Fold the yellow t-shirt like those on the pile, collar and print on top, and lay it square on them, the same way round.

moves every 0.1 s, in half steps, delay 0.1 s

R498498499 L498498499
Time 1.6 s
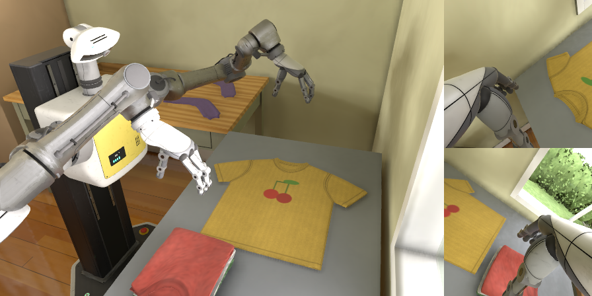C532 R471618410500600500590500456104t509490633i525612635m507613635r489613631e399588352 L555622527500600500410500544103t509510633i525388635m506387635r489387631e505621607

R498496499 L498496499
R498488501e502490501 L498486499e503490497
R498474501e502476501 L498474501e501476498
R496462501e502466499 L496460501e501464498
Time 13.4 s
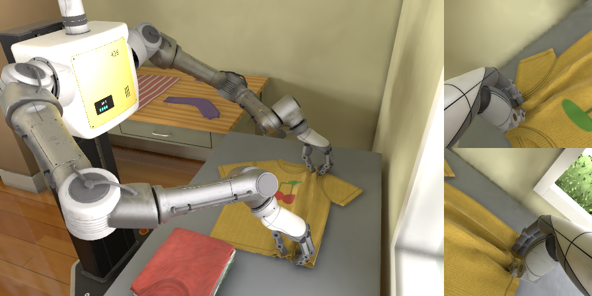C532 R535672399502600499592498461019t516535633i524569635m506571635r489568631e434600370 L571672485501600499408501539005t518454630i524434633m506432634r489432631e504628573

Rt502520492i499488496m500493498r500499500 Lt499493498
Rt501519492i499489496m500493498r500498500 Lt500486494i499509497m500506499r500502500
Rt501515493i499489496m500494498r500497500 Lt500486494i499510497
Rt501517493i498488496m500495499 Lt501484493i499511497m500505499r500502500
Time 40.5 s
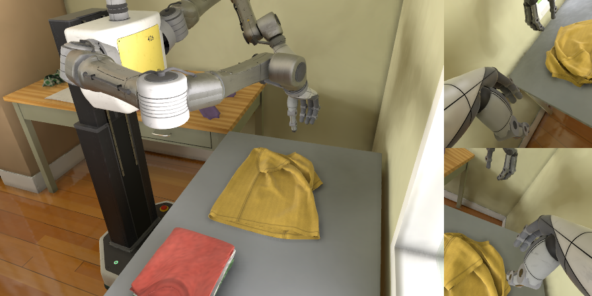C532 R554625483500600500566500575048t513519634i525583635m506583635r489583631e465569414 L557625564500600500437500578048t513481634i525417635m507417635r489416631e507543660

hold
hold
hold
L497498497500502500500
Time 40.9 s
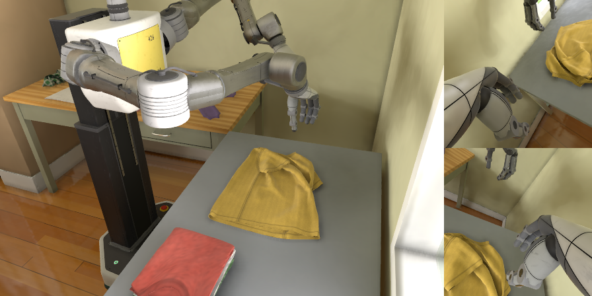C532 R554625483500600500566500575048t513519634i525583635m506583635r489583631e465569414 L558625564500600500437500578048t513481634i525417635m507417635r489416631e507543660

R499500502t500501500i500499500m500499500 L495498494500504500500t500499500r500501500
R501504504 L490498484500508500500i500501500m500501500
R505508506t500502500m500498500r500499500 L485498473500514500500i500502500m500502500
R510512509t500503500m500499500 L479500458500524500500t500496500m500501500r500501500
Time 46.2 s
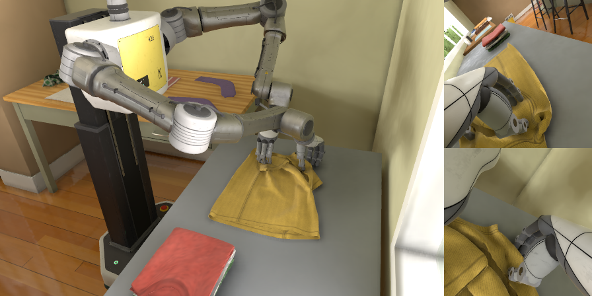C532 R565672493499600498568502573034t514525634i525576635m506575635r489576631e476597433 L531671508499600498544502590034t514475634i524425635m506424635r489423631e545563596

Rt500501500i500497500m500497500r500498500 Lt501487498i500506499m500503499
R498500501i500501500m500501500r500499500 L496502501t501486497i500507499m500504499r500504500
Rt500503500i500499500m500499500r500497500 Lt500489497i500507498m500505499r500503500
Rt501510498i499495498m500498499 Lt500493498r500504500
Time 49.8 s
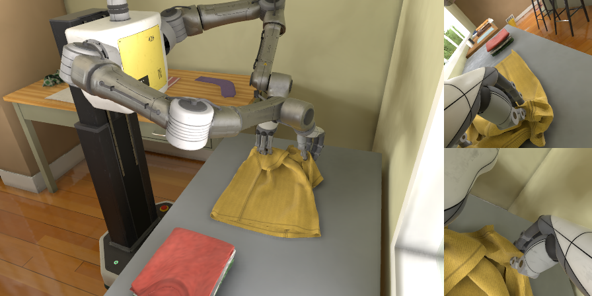C532 R564661491499600499568502573001t517543633i525560635m507562635r489556632e475592429 L530661506499600498544502590001t518456632i525439634m506438634r489442632e545557597

R493448483500498500500t500509497 L484456485t500492497i499506498
R489450480502496501500t500509497 L482456482t500492497e496472484
R489450480t500509497 L481456482t500492497e496470484
R489452476500496500500t500509497 L479456479502500499500t500492497e496472484
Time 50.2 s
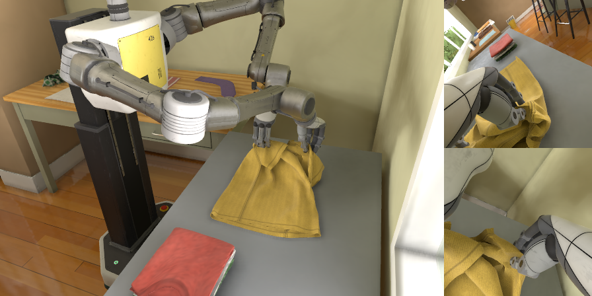C532 R563651488499600499567501574001t517543633i525560635m507562635r489556632e473585425 L527652503499600498544502590001t518456632i524439634m506438634r489442632e544551596

R487452475500494500500t500509497 L477456478t500492497e496476484
R487454475500494500500t500509497 L477460478t500492497
R487454473500494500500t500509497 L475460478t500492497
R489460476502494499500t500509497 L477464478t500492497
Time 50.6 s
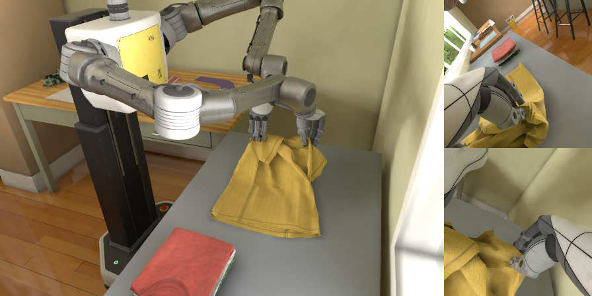C532 R561641482500600499565501576001t517543633i525560635m507562635r489556632e471579420 L523643498500600499544501590001t518456632i524439634m506438634r489442632e543545594

R488466478502494501500t500509497 L479470481t500492497
R490478484500496500500t500509497 L485480487502500499500t500492497
R495486490t500509497 L490488493t500492497
R497494497t500509497 L495494496500500500500t500492497
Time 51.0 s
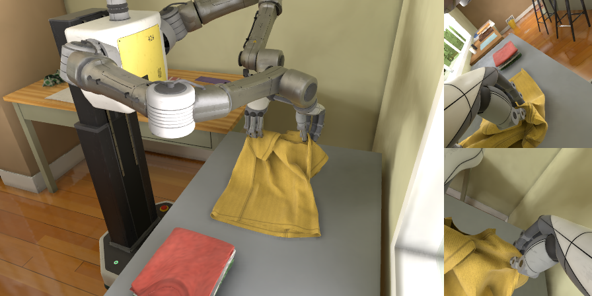C532 R559635479500600500562500579001t517543633i525560635m507562635r489556632e468576417 L520638495500600500544500590001t518456632i524439634m506439634r489442632e542541591

Rt500509497 Lt500492497
R498498501t500509497 Lt500492497
Rt500509497 L496500501t500492497
Rt500509497 Lt500492497
Rt500509497 Lt500492497
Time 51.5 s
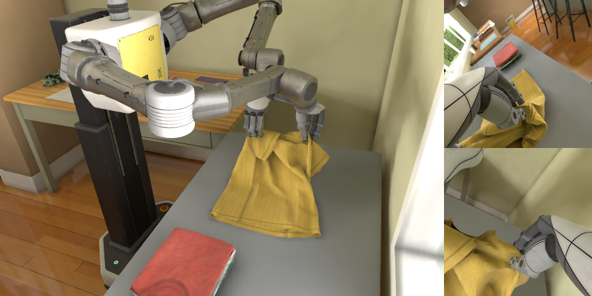C532 R559635478500600500562500579001t517543633i525560635m507562635r489556632e468576416 L520637495500600500544500590001t518456632i524439634m506439634r489442632e542540590

Rt500509497 Lt500492497
Rt500509497 Lt500492497
R499498504t500509497 L495500503t500492497
Rt500509497 Lt500492497
Rt500509497 Lt500492497
R498498499t500509497 Lt500492497
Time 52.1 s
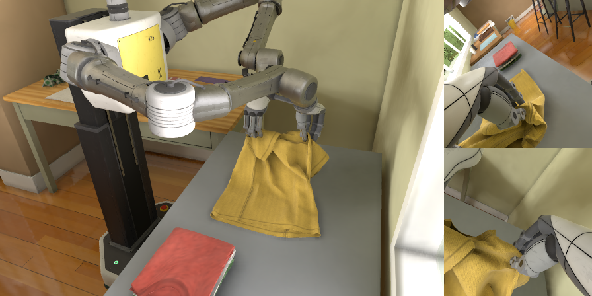C532 R559635479500600500562500579001t518543633i525560635m507562635r489556632e468576417 L520638495500600500544500590001t518456632i524439634m506439634r489442632e542541591

Rt500509497 Lt500492497
Rt500509497 Lt500492497
Rt500509497 Lt500492497
Rt500509497 Lt500492497
Rt500509497 Lt500492497
R496496499t500509497 L496496499t500492497
R496490493t500509497 L491492495t500492497
R498484487500498500500t500509497 L486486492t500492497
R498476480t500509497 L481478488t500492497
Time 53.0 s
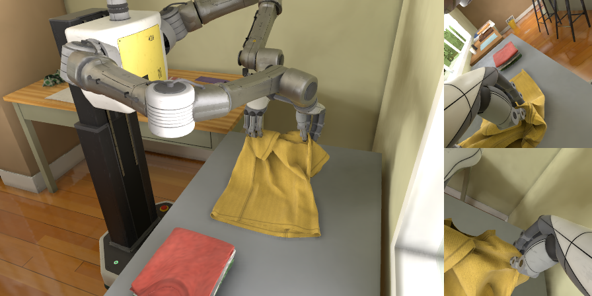C532 R559634478500600500562500579001t518543633i525560635m507562635r489556632e467576416 L519637494500600500544500590001t518456632i524439634m506439634r489442632e542540590

R496468472500498500500t500509497 L476472482t500492497e494480479
R496458465500496500500t500509497 L470464476t500492497
R494452458t500509497e489476488 L467458471t500492497
R494450457500496500500t500509497e491474489 L465454471t500492497
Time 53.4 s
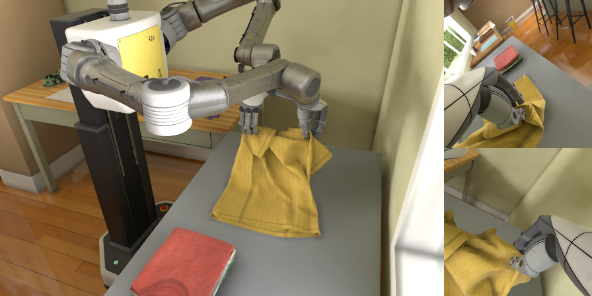C532 R559630473500600500561500580001t518544633i525560635m507562635r489556632e466573414 L516633492500600500544500590001t518456632i524439634m506439634r489442632e540536587

R493450454500496500500t500509497e490476491 L465454471t500492497
R492450456500496500500t500509497 L467454471t500492497
R492446458500496500500t500509497 L468452469t500492497
R489448459t500509497 L468454469t500492497
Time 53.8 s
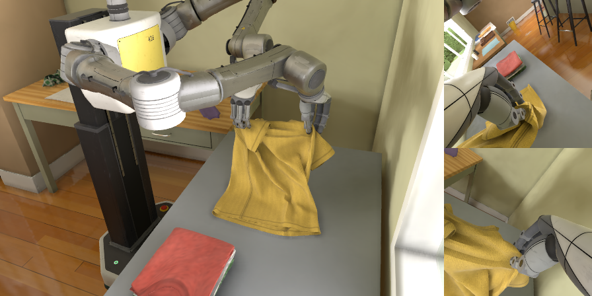C532 R558619463500600500558500581001t518544633i525560635m507562635r489556632e462567411 L509622485500600500544500590001t518456632i524439634m506439634r489442632e538530582

R490448457500498500500t500509497 L470452468t500492497
R488448457500496500500t500509497 L472452469t500492497
R487446459t500509497 L474452467t500492497
R487446459t500509497 L474452467t500492497e486480471
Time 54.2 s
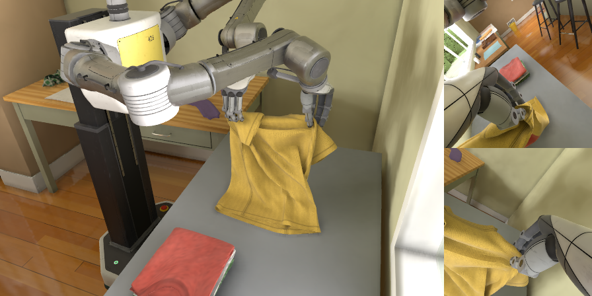C532 R556610455500600501556499583001t518544633i525560635m507562635r489556632e459563409 L504614479500600500544500590001t518456632i524439634m506439634r489442632e535525577

R487446461498498499500t500509497m499495499 L474452467t500492497e486478471
R485446460498496501500t500509497 L474452469t500492497
R485446460t500509497i498493498 L474450469t500492497
R484446462500498500500t500510497m500495498r500499500 L476452468t500492497
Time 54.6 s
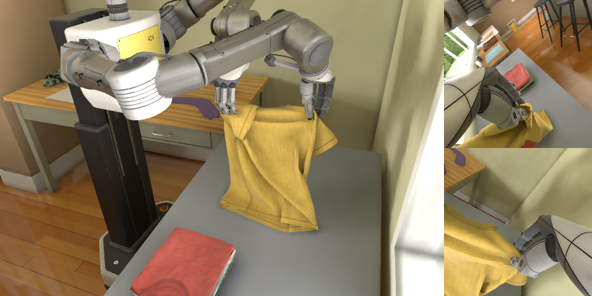C532 R552598446500600500554500584001t517543633i525560635m506561636r489556632e456558407 L498603471500600500544500590001t518456632i524439634m506439634r489442632e532520572

R485446460500498500500t501510497i499492498e494474500 L476452468t500492497
R485446460t501511496 L476450468t500492497
R486446462498498499500t501511496m500495498r500499500 L476450470t500492497
R485450466t501511496i498492497m500494498 L479454473t500492497e487490473
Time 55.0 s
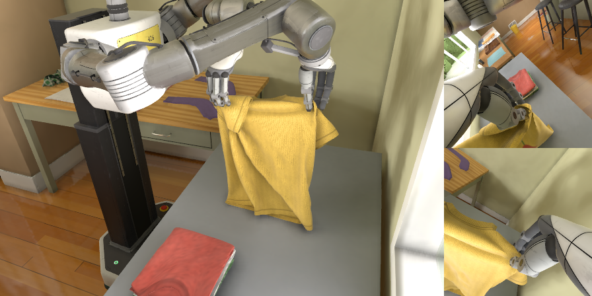C532 R549587437500600501553499585001t517543633i525559635m507561636r489555632e453553406 L494593463500600500544500590001t518456632i524439634m506439634r489442632e529517567

R486456471t501512496 L482460476t500492497
R490464476500498500500t501512496r500499500 L485466479t500492497
R493472483t501512496i498491497 L489476486t500492497
R497484491t501512496m499494497 L494486494t500492497
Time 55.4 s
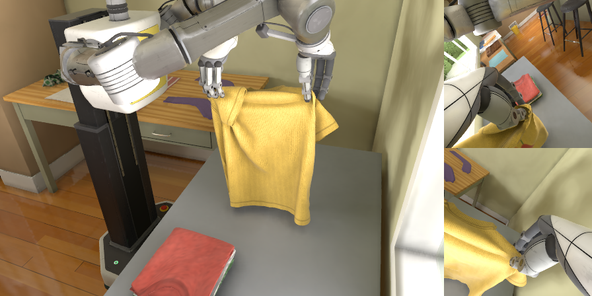C532 R546579431501600501552499586001t517543634i525559635m507561636r489554632e451550405 L491585458500600500544500590001t518456632i524439634m506439634r489442632e526514562

R499490496t501512496 L496492499t500492497
R500494500t501513496 Lt500492497
Rt501513496 Lt500492497
Rt501513495 Lt500492497
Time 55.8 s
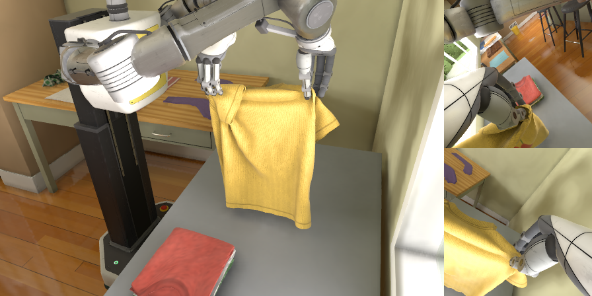C532 R545576429500600501551499586001t517543634i524559636m506560636r489554632e451549405 L490582456500600500544500590000t518456632i524439634m506439634r489442632e525514561

Rt501513495m500494497r499499500 Lt500492497
Rt501513495 Lt500492497
Rt501513495r500499500 Lt500492497
Rt501513495 Lt500492497
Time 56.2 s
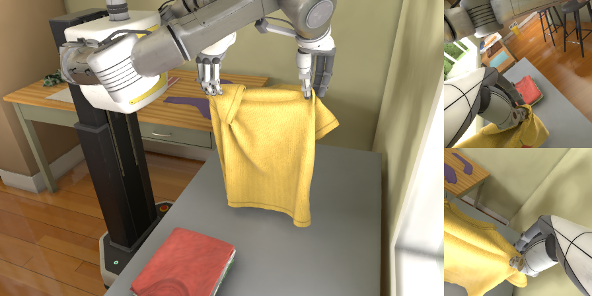C532 R545576429500600501551499586001t517543634i524559636m506560636r488553632e451549405 L490582456500600500544500590000t518456632i524439634m506439634r489442632e525514561

Rt501513495 Lt500492497
Rt501513496 Lt500492497
Rt501513496 Lt500492497
Rt501513495 Lt500492497
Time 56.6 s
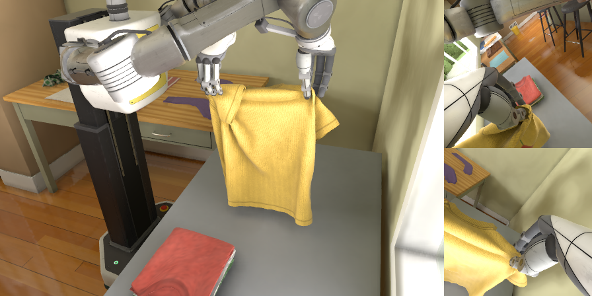C532 R545576429500600501551499586001t517543634i524559636m506560636r489552632e451549405 L490582456500600500544500590000t518456632i524439634m506439634r489442632e525514561

Rt501513495 Lt500492497
Rt501513495i499490496 Lt500492497
Rt501513495 Lt500492497
Rt501513495 Lt500492497
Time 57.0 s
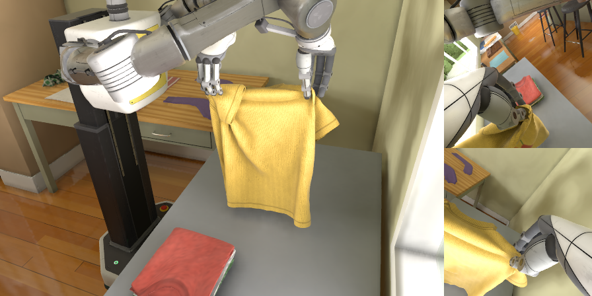C532 R545576429500600501551499586001t517543634i524559636m506560636r489552632e451549405 L490582456500600500544500590000t518456632i524439634m506439634r489442632e525514561

Rt501513496 Lt500492497
Rt501513496i498491497 Lt500492497
Rt501513496 Lt500492497
Rt501513495 Lt500492497
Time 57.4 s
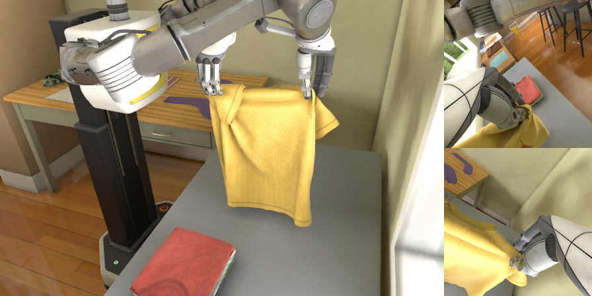C532 R545576429500600501551499586000t517543634i526559636m506560636r489552632e451549405 L490582456500600500544500590000t518456632i524439634m506439634r489442632e525514561

Rt501513495m500493497 Lt500492497
Rt501513495 Lt500492497
Rt501513495 Lt500492497
Rt501514495 Lt500492497
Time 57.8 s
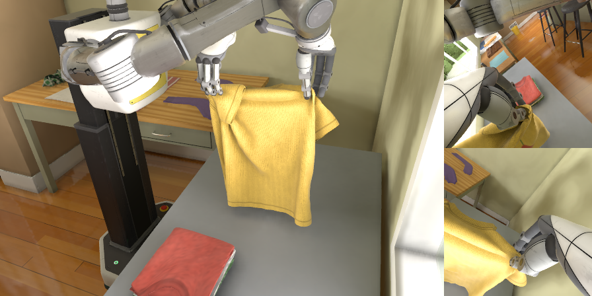C532 R545576429500600501551499586000t517543634i525559636m507560636r489552632e451549405 L490582456500600500544500590000t518456632i524439634m506439634r489442632e525514561

Rt501514495 Lt500492497
Rt501514495 Lt500492497
Rt501514495 Lt500492497
Rt501514495 Lt500492497
Rt501514495 Lt500492497
Rt501514495 Lt500492497
Rt501514495 Lt500492497
Rt501514495 Lt500492497
R501498498t501514495 L496500501t500492497
R497498491t501514495 L494498492t500492497
R492498479t501514495 L489498480t500492497
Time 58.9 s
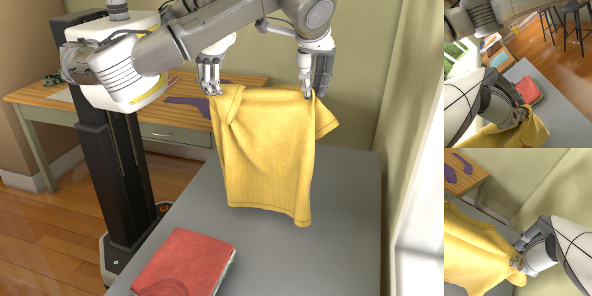C532 R545576429500600501551499586000t517543634i525558636m507560636r489552632e451549405 L490583456500600500544500590000t518456632i524439634m506439634r489442632e525514561

R486498464t501514495 L485498466t500492497
R481498452t501514495 L481498452t500492497e486508450
R477498445t501514495 L477498445t500492497
R476498442t501514495e489494495 L476498442t500492497
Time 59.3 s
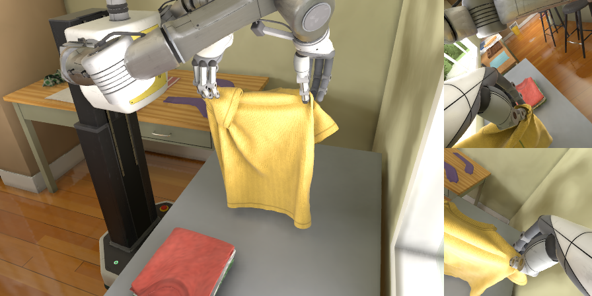C532 R543576422500600501551499586000t517543634i525558636m507560636r489552632e448549403 L487582449500600500544500590000t518456632i524439634m506439634r489442632e523515554

R478498447t501514495e497496497 L478498447t500492497
R484496457t501514495 L483498459t500492497
R488498471t501514495 L488498471t500492497
R492498485t501514495 L492500485t500492497
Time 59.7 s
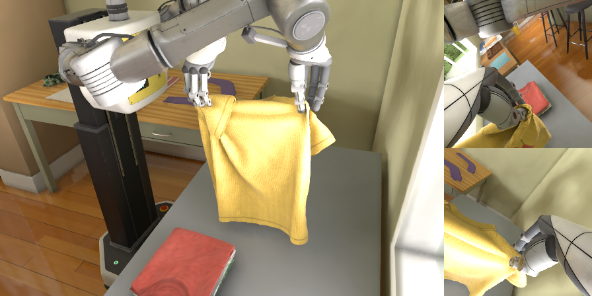C532 R538576412501600501551499586000t517543634i525558636m507560636r489552632e445549402 L483582438500600501544499590000t518456632i524439634m506439634r489442632e518517543

R497498495t501514495 Lt500492497
R501500502t501514495 L499500504t500492497
R505504512t501514495 L503502511t500492497
R509508519t501514495 L509508519t500492497
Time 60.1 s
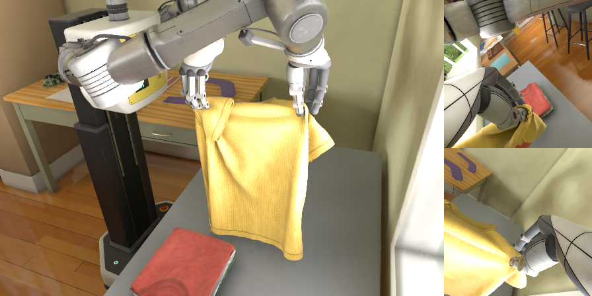C532 R537576408501600501551499586000t517543634i525558636m507560636r489552632e445549401 L482582435500600500544500590000t518456632i524439634m506439634r489442632e517517541

R516514530t501514495 L514514529t500492497
R523522542t501514495 L521520542t500492497e520504531
R527530554t501514495 L526528554t500492497
R531538562t501514495 L530534561t500492497
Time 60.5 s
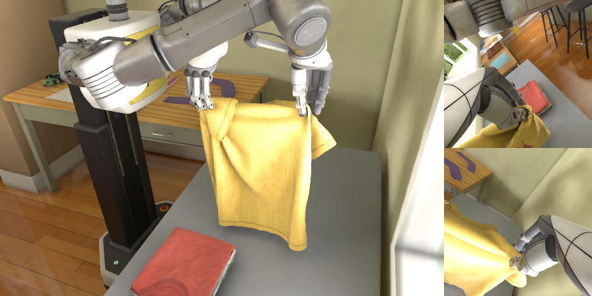C532 R539578412500600501551499586000t517543634i525558636m507560636r489552632e446550402 L484584438500600500544500590000t518456632i524439634m506439634r489442632e520517545

R534544567t501514495e535518517 L532542566t500492497
R536548567t501514495 L532546566t500492497
R534550569500502500500t501514495 L532550566t500492497e527516548
R532554566500504500500t501514495 L531552564t500492497
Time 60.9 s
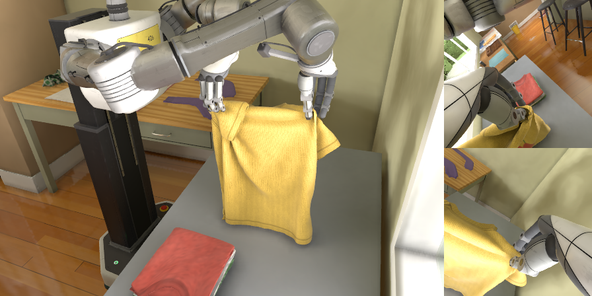C532 R547588425500600500551500586000t517543634i525558636m507560636r489552632e451554404 L492592452500600500544500590000t518456632i524439634m506439634r489442632e526518556

R530558566t501514495 L529554563t500492497
R531560564499504498500t501514495 L527556563t500492497
R529558563499506498500t501514495e532528520 L527558563t500492497
R527558563t501514495e533528522 L527558563t500492497
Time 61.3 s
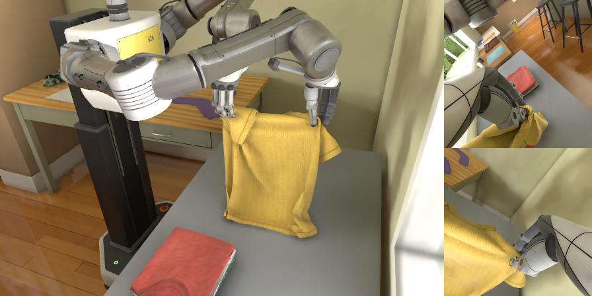C532 R554600438500600500553500585000t517543634i525558636m507560636r489552632e457560407 L498603463500600500544500590000t518456632i524439634m506439634r489442632e531521565

R525558562500504500500t501514495e530528526 L525558562t500492497
R525560562501504498500t501514495e533532529 L523560561t500492497e518528539
R526560560501504498500t501514495e533534529 L523562561t500492497
R524558558501504498500t501514495 L524558559t500492497
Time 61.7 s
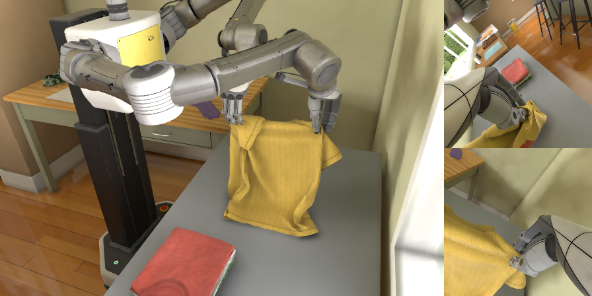C532 R559611449499600500556500583000t517543634i525558636m507560636r489552632e462565411 L504614474500600500544500590000t518456632i524439634m506439634r489442632e535526574

R524560558t501514495 L524560559t500492497
R524562558500504500500t501514495 L523562561t500492497
R524560558t501514495 L522562559t500492497
R524560558501504498500t501514495 L522564559t500492497
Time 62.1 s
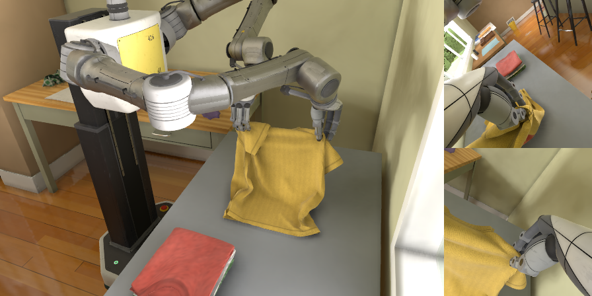C532 R565625462499600500558500581000t517543634i525558636m507560636r489552632e469572417 L510627486500600500544500590000t518456632i524439634m506439634r489442632e539532583

R522560557499504498500t501514495e531532543 L522562559t500492497
R522560557499504498500t501514495e534532548 L520562558t500492497
R522560557501504498500t501514495e534536552 L520564558t500492497
R523562555501506498500t501514495e530540553 L520564558t500492497
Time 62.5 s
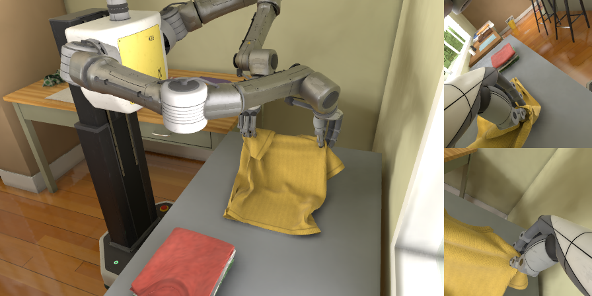C532 R570637472499600500560500580000t517543634i525558636m507560636r489552632e475578425 L515638496500600500544500590000t518456632i524439634m506439634r489442632e542541592

R523564555t501514495e532542560 L520566558t500492497
R523562555501504498500t501514495e529540563 L521564556t500492497
R522558557501504498500t501514495 L521562556t500492497
R525554556499504498500t501514495 L522556559t500492497e499516516
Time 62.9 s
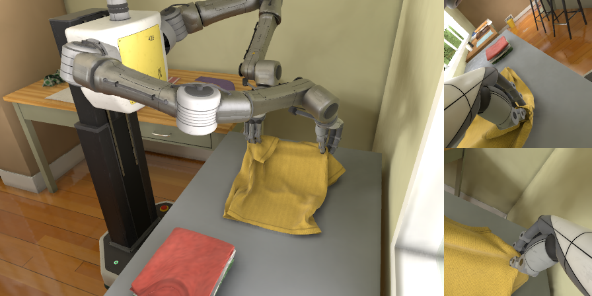C532 R576650484499600500562500578000t517543634i525558636m507560636r489552632e481586436 L520651507500600500544500590000t518456632i524439634m506439634r489442632e543549600

R523548555499504498500t501514495 L520550558t500492497e499512518
R522540553501504498500t501514495 L519542554t500492497e498520529
R518530545t501514495 L515534546t500492497e498526529
R513520533498502499500t501514495 L508524536t500492497e497520522
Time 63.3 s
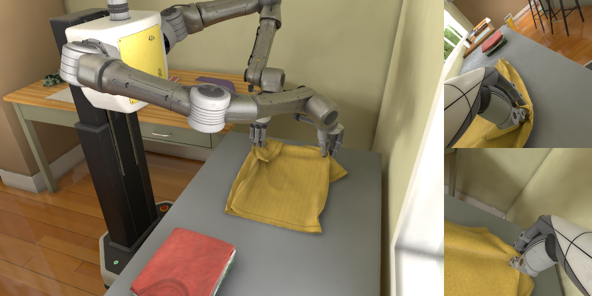C532 R582663497500600500565500576000t517543634i525558636m507560636r489552632e486592450 L527662519500600499544501590000t518456632i524439634m506439634r489442632e543553606

R506512521t501514495 L503514524t500492497e498512514
R501504511t501514495 L500508515t500492497
R499500504t501514495 Lt500492497
Rt501514495 L495502503t500492497
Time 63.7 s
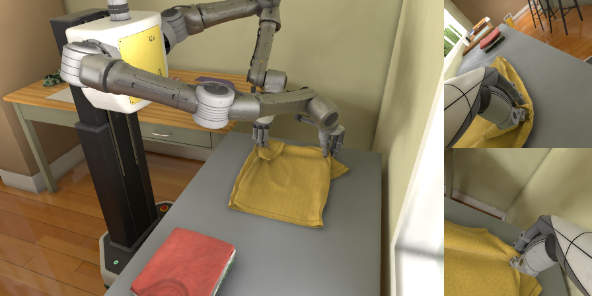C532 R585666502499600500565501576000t517543634i525558636m507560636r489552632e488594459 L529666525500600499544501590000t518456632i524439634m506439634r489442632e542556611

Rt501514495 Lt500492497
Rt501514495 Lt500492497
Rt501514495 Lt500492497
R496496501t501513495 Lt500492497
R498496506t500506497i499498498m499499498r500506501 Lt500492497
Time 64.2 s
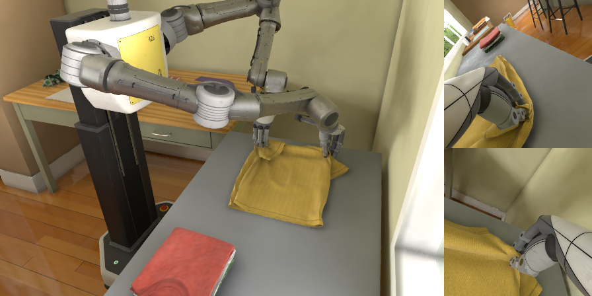C532 R585667502500600500565501576000t517543634i525558636m507560636r489552632e488594459 L529666525500600500544500590000t518456632i524439634m506439634r489442632e542556611

R501496511t498492500i500510500m500510500r500515501 Lt500492497
R500494508t497483500i500518500m500515499r500526502 Lt500492497
R497490503501502498500t499496501i500503500m500501500r500505499 Lt500492497
R496480501t500499501i500499500m500498500r500499498 Lt500492497
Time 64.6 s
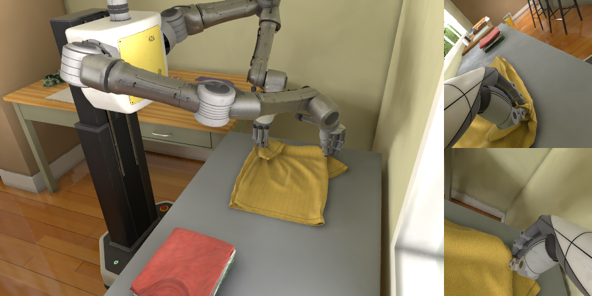C532 R586667504500600500565501576007t517540633i525562635m507565635r489562632e489594462 L529666525500600500544500590000t518456632i524439634m506439634r489442632e542556611

R494472498500504500500t500499500i500501500m500501500r500499498 Lt500492497
R494460498500506500500t499492500i500508500m500509500r500508499 Lt500492497
R494454498500508500500t500499500i500501500m500501500r500501500 Lt500492497
R493452496500508500500t500499500i499500500m499500500r500501500 Lt500492497
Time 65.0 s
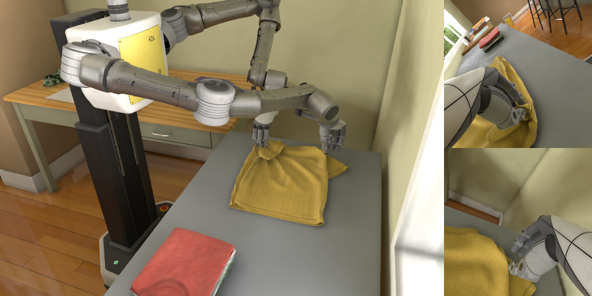C532 R586662504500600500568500574023t515531634i525570635m507571635r489571631e489592458 L529666525500600500544500590000t518456632i524439634m506439634r489442632e542556611

R494456494502510501500t500498500i500502500m500502500r500502500e498470480 Lt500492497
R492458491502512501500t499492500i500508500m500508500r500508500 Lt500492497
R490462491500514500500t498491500i500510500m500509500r500509500 Lt500492497
R488466484500516500500 Lt500492497
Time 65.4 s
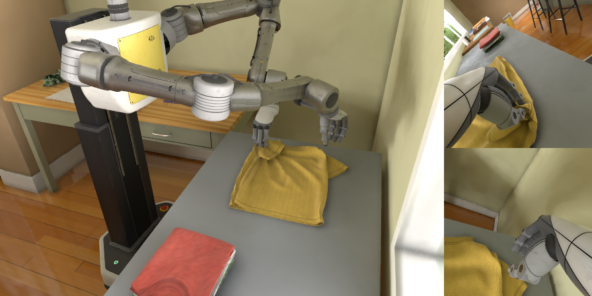C532 R586653503500600500573500569029t515528634i525573635m506574635r489574631e488585452 L529666525500600500544500590000t518456632i524439634m506439634r489442632e542556611

R485466479500518500500m500503500 Lt500492497
R481468473500518500500 Lt500492497
R478468468500520500500 Lt500492497
R478470462500522500500 Lt500492497
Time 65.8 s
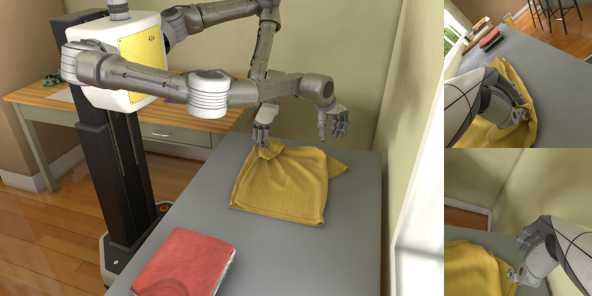C532 R584647500500600500580500560042t514522634i525580635m506580635r489580631e486580444 L529666525500600500544500590000t518456632i524439634m506439634r489442632e542556611

R475472459500522500500 Lt500492497
R472476454500522500500 Lt500492497
R471478450500524500500e476484455 Lt500492497
R471482450502526501500 Lt500492497
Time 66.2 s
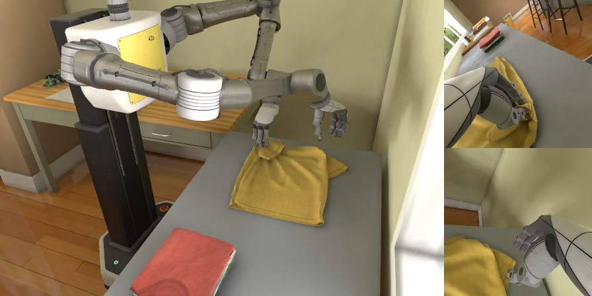C532 R579641492500600500588500547042t514522634i525580635m506580635r489581631e481577434 L529666525500600500544500590000t518456632i524439634m506439634r489442632e542556611

R471484451502526501500 Lt500492497
R473490456500522500500 Lt500492497
R479492465500516500500 Lt500492497
R485496479499510502500 Lt500492497
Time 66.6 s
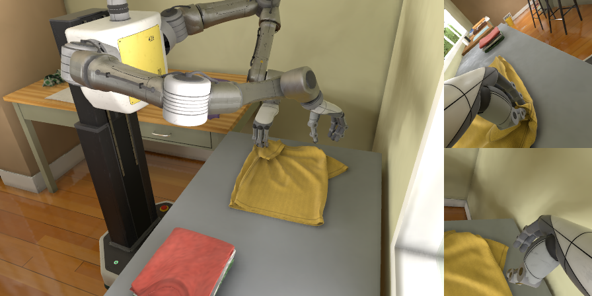C532 R573638481501600500596499529042t514522634i525580635m506580635r489581631e475575425 L529666525500600500544500590000t518456632i524439634m506439634r489442632e542556611

R491498489 Lt500492497
Lt500492497
R496498499500500500500 Lt500492497
Lt500492497
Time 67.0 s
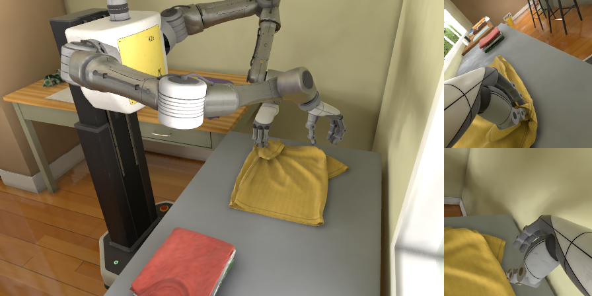C532 R571638478500600500597500524042t514522634i525580635m506580635r489581631e473575422 L529666525500600500544500590000t518456632i524439634m506439634r489442632e542556611

R498498499 Lt500492497
Lt500492497
R500500500 Lt500492497
R503500503i500499500m500499500 Lt500492497
R512504510500498500500 Lt500492497
